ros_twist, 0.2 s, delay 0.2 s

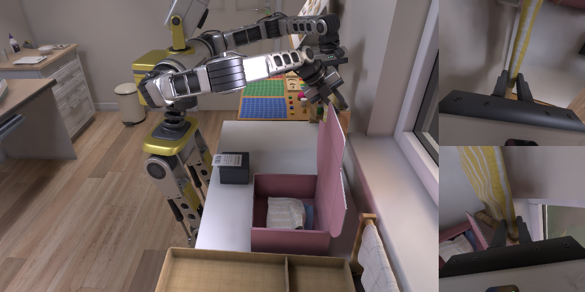R 593 -53 337, 63 12 -77, 75 15 64, 21. L 561 138 339, 17 3 -98, -97 -19 -18, 20. Base. Camera 534 -1022 810, -29 78 -55, 95 31 -6

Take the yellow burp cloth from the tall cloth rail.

right_twist: {linear: {x: -0.004, y: -0.002, z: 0.004}, angular: {x: -0.01, y: -0.01, z: 0.00}}
right_gripper: {position: 0.019}
left_twist: {linear: {x: -0.005, y: 0.001, z: 0.005}, angular: {x: 0.00, y: 0.00, z: 0.00}}
left_gripper: {position: 0.017}
cmd_vel: {linear: {x: 0.000, y: 0.000}, angular: {z: 0.00}}
